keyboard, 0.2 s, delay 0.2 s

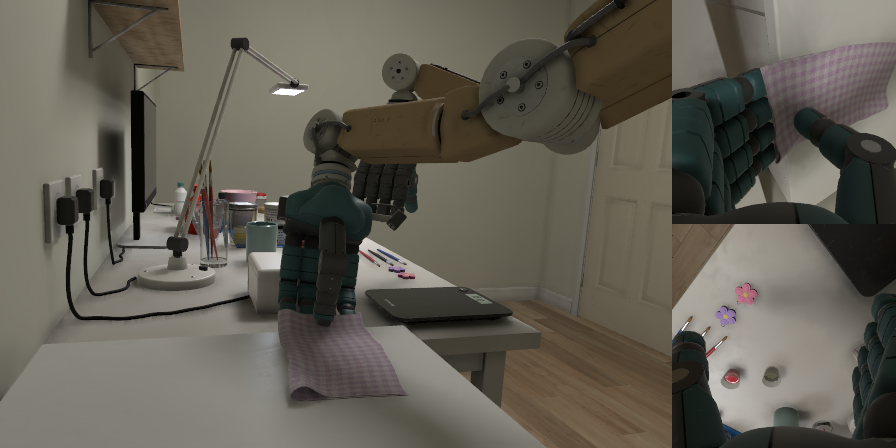R 128 110 1065, 0 100 0, -49 0 -87, 156, tips 0 -96 181, 43 93 184, 14 93 184, -14 93 184, -43 93 184. L -10 213 666, -2 86 -51, 18 -50 -85, 19, tips 0 24 181, 43 -20 184, 14 -20 184, -14 -20 184, -43 -20 184. Camera 276, 1 14 99, 100 -5 0

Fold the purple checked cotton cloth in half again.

L> x15 thumb 0 -7 -3 index 0 2 -1 middle 0 2 -1 ring 0 2 -1 little 0 2 -1
